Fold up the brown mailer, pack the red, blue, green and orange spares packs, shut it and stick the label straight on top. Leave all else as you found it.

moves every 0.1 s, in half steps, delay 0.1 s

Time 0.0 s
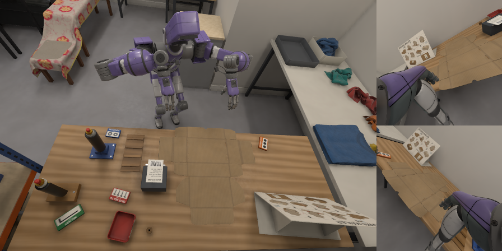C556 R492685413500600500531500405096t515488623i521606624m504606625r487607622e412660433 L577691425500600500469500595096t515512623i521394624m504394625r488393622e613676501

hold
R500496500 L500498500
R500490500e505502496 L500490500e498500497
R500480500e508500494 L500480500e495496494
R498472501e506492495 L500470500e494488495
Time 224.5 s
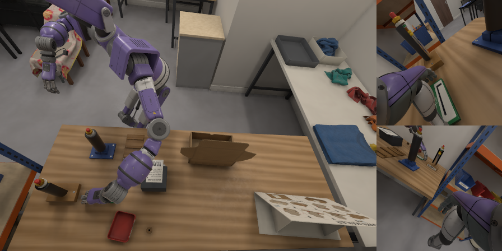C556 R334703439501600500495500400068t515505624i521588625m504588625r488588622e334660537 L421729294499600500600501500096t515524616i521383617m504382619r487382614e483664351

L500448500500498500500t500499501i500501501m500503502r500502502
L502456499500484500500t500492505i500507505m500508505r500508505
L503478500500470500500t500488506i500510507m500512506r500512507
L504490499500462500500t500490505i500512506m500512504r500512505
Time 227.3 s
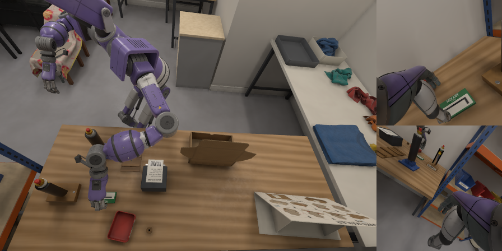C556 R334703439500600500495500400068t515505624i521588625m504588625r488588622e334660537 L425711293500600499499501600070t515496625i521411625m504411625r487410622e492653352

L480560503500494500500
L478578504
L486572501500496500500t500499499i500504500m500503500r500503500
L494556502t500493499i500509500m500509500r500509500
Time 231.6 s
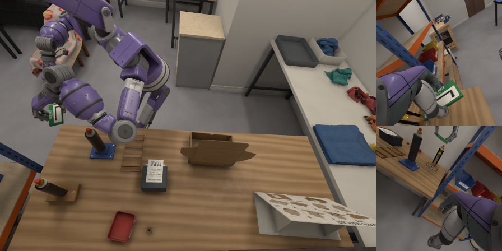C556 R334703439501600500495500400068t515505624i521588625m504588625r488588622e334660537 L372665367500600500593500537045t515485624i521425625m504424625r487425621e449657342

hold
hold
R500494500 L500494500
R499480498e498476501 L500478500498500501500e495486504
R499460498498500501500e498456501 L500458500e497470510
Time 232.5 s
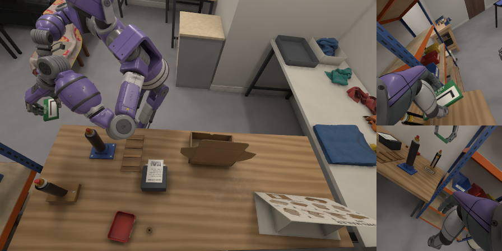C556 R333691438499600498495498400068t515505624i521588625m504588625r488588622e334647538 L372652367499600499593501537045t514485624i521425625m504424625r488424622e448646345

R501462502502500499500e506464498 L500464500e510462517
R501476502e510470497 L500478500e517470520
R501496502502500499500e509482498 L500496500502500499500e515486516
R503506500 L500508500e507500510
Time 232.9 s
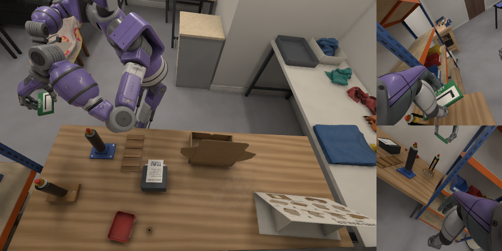C556 R333683439500600499495499400068t515505624i521588625m504588625r488588622e336641537 L372645367499600499593501537045t514485624i521425625m504424625r488424622e450640348

R503506500502500499500
hold
hold
hold
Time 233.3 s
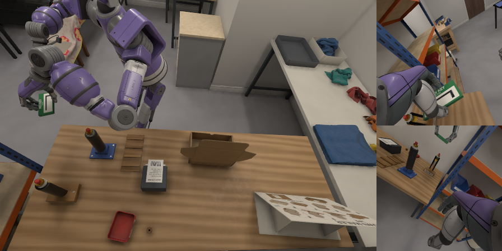C556 R334685439500600500495500400068t515505624i521588625m504588625r488588622e336641537 L372647367500600500593500537045t514485624i521425625m504424625r488424622e451641349

B497503503
B492508510
B485514518
Lt501487498 B478519525
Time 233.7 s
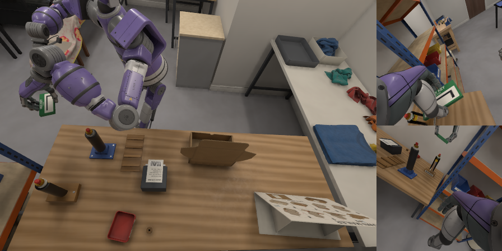C556 R336685437501600500497500400068t515505624i521588625m504588625r488588622e339641534 L376647366500600500592500539045t514485624i521425625m504424625r488424622e458641349

L504498499 B472524531
B468529537
B464532541
B461534544
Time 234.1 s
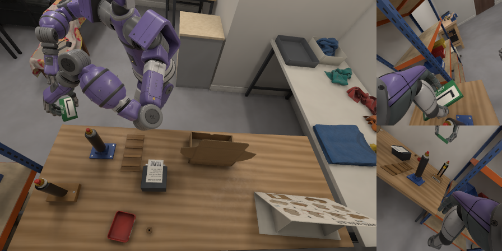C556 R356685428500600500506500400068t515505624i521588625m504588625r488588622e349641525 L402647361500600500588500548045t515485624i521425625m504424625r488424622e487641353

B459535546
B460534545
B461533544
B462533543
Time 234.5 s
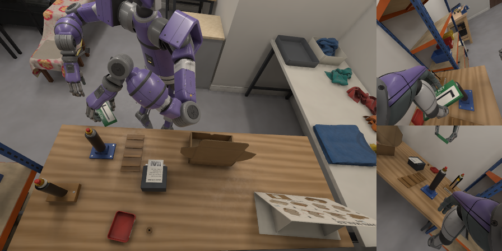C556 R381684420500600500518500402068t515505624i521588625m504588625r488588622e360641517 L434647359500600500582500558045t515485624i521425625m504424625r488424622e514641359

B466530539
B470526535
B475522529
B481517522
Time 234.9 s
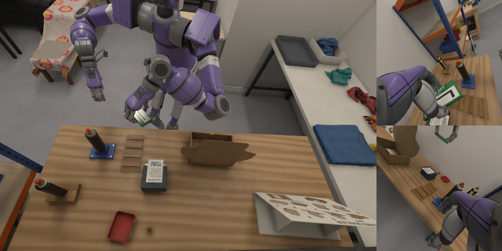C556 R408684415500600500530500405068t515505624i521588625m504588625r488588622e377641507 L469647361500600500574500568045t515485624i521425625m504424625r488424622e551641373

B488511514
B495505507
B499503503
B498505505
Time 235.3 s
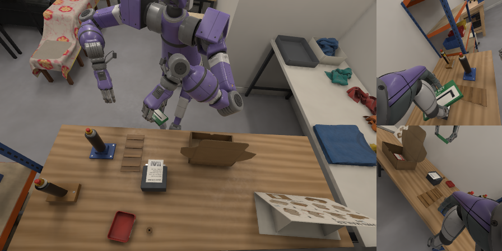C556 R416684414500600500534500406068t515505624i521588625m504588625r488588622e380641505 L479647363500600500571500570045t515485624i521425625m504424625r488424622e558641376

B496510509
B493515514
B491521519
B489525523
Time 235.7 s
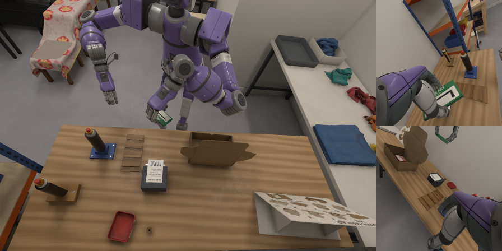C556 R422685411500600500537500407068t515505624i521588625m504588625r488588622e385641501 L487647362500600500569500572045t515485624i521425625m504424625r488424622e568641378

B488528527
B487531529
B485533531
B484536533
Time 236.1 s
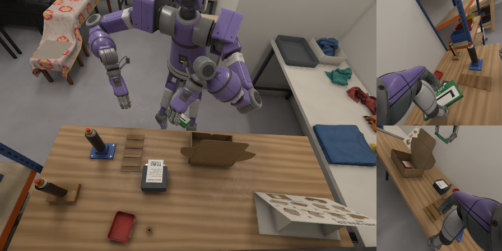C556 R441685405500600500544500410068t515505624i521588625m504588625r488588622e397641491 L509647361500600500563500578045t515485624i521425625m504424625r488424622e590641384

B484537535
B484537536
B483537536
B483537535
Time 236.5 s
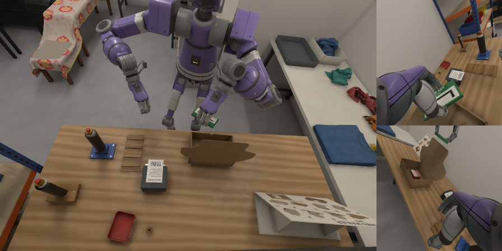C556 R466685399500600500553500415068t515505624i521588625m504588625r488588622e414641480 L539647362500600500554500584045t515485624i521425625m504424625r488424622e617641394

B484536534
B485534533
B486532531
B487529528
